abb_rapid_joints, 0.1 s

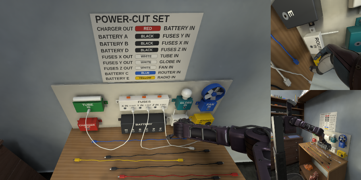R joints 63 52 -101 90 17 -71 68, 515 -362 897, -7 -56 -83, 98 -18 3, 12, tips 13 22 104, 13 57 105, 5 37 62, -8 34 55, -18 33 50. Torso joints 783. Base. Head -8 38. Camera 137 -15 1517, 78 -11 -61, -14 -99 0
MoveAbsJ [63.1,52.4,-101.0,90.2,16.6,-71.0,68.5], vmax, fine, tool0;
g_MoveTo 12.2;
Set_thumb [12.6,21.9,104.4];
Set_index [12.8,57.0,105.5];
Set_middle [5.3,36.6,62.2];
Set_ring [-8.2,34.0,55.3];
Set_little [-17.5,32.6,50.0];
Set_torso [782.7];
Set_base [0.0,0.0,0.0];
Set_head [-7.8,37.6];

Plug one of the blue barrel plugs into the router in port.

MoveAbsJ [60.6,51.5,-100.3,87.9,12.8,-70.4,63.2], vmax, fine, tool0;
g_MoveTo 11.7;
Set_thumb [12.7,22.1,104.4];
Set_index [12.7,57.2,105.4];
Set_middle [5.3,36.7,62.0];
Set_ring [-8.2,33.9,55.0];
Set_little [-18.1,32.6,49.4];
Set_base [0.1,0.0,0.0];
